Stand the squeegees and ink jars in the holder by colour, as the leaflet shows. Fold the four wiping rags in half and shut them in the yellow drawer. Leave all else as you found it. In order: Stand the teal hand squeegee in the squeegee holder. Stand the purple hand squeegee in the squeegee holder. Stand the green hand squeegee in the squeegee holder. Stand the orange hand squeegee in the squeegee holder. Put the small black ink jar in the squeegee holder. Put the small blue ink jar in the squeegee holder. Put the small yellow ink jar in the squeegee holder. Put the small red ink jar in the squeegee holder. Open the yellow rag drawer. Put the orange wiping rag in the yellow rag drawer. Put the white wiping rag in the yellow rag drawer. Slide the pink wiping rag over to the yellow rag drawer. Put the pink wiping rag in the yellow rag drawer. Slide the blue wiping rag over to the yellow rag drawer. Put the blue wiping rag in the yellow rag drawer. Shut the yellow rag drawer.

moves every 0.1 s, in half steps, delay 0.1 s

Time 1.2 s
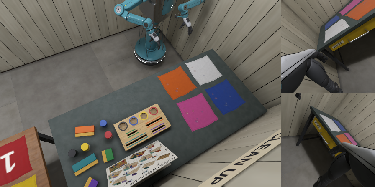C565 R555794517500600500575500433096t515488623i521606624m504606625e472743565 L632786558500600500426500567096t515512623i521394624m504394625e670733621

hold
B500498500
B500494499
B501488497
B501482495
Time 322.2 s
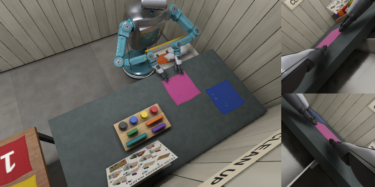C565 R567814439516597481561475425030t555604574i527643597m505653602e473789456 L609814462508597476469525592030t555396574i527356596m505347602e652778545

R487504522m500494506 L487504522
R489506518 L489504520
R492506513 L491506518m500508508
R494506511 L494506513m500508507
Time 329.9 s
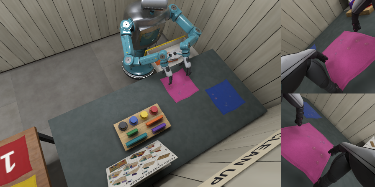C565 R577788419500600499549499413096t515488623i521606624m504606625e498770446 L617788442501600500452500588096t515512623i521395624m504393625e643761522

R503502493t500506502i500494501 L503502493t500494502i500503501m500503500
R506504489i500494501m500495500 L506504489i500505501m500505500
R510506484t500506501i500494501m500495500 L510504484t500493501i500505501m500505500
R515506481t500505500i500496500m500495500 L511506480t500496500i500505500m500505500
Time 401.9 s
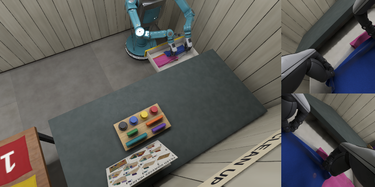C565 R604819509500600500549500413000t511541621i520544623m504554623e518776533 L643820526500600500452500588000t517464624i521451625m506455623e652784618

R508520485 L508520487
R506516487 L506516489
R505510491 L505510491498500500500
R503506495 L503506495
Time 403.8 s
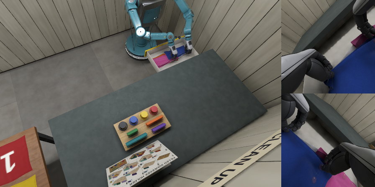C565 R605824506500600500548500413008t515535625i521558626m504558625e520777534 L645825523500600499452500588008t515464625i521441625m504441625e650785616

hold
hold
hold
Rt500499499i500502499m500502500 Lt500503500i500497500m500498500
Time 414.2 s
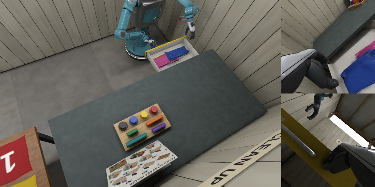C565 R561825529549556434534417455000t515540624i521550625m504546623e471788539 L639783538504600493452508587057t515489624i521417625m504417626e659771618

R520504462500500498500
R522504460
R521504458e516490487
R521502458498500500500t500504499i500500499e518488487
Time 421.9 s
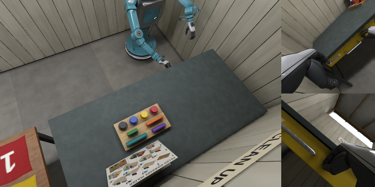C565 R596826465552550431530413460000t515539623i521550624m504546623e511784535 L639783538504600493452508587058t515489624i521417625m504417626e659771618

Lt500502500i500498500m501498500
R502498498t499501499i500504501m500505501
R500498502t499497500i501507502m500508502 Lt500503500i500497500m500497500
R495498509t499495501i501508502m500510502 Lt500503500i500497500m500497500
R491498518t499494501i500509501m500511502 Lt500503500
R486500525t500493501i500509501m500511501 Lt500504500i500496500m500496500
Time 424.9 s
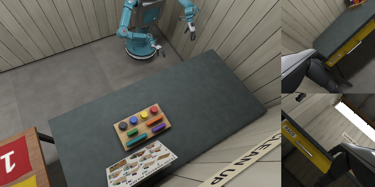C565 R574814500541571442541429442096t515488623i521604625m504606626e476772529 L639783538504600493452508587096t515512623i521399626m504393625e659772618

hold
hold
hold
hold
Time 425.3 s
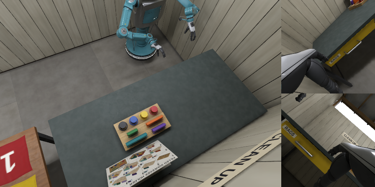C565 R574814500541571442541429442096t515488623i521604625m504606626e476772529 L639783538504600493452508587096t515512623i521399626m504393625e659772618

hold
hold
hold
hold
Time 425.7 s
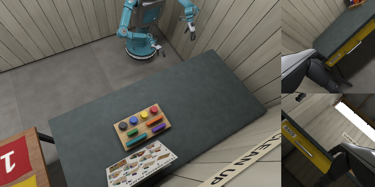C565 R574814500541571442541429442096t515488623i521604625m504606626e476772529 L639783538504600493452508587096t515512623i521399626m504393625e659772618

done
